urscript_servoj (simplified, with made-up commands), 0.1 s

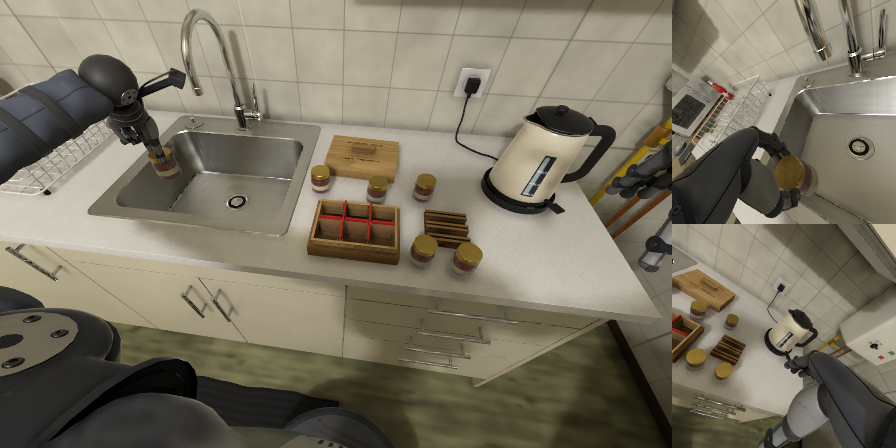R joints 99 61 -64 129 80 -99 65, 441 -220 292, 0 0 -100, 100 0 0, 96, tips 15 -12 123, 21 106 124, 4 106 125, -13 107 122, -28 104 102. L joints 51 85 -44 96 52 -85 69, 483 605 150, -1 0 -100, -49 -87 0, 41, tips 15 -18 124, 24 -75 125, 6 -74 125, -10 -42 56, -22 -42 51. Torso joints 734. Camera 123 28 531, 61 23 -76, 35 -94 0
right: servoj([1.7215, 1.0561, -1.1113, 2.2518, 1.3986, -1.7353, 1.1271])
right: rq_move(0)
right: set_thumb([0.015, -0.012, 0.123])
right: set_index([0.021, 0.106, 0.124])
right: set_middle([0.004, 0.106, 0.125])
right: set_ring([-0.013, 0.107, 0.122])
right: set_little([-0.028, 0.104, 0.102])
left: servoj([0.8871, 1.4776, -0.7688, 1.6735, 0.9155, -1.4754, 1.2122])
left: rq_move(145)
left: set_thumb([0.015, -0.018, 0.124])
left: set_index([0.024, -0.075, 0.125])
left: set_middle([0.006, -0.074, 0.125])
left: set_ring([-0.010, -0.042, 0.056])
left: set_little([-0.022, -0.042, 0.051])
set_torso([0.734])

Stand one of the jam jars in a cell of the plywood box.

right: servoj([1.7211, 1.0575, -1.1109, 2.2524, 1.3986, -1.7344, 1.1267])
left: servoj([0.8760, 1.4753, -0.7619, 1.7891, 0.9378, -1.4492, 1.1719])
left: rq_move(184)
left: set_thumb([0.016, -0.033, 0.122])
left: set_index([0.023, -0.067, 0.124])
left: set_middle([0.006, -0.068, 0.123])
left: set_ring([-0.011, -0.042, 0.056])
left: set_little([-0.021, -0.042, 0.051])
